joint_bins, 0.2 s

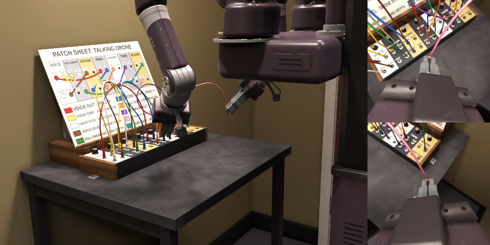R joints 46 57 29 107 -68 -48 -29, 378 -292 106, 58 40 -71, 68 -72 15, 6. L joints -9 58 31 119 -20 -70 -24, 378 64 107, 55 -41 -72, -69 -71 -12, 6. Torso joints 849. Base. Camera -351 953 409, 58 -78 -24, -80 -59 -3

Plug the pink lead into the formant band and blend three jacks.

129 134 131 128 136 112 140 0 111 135 133 122 145 105 156 0 128 128 128 128
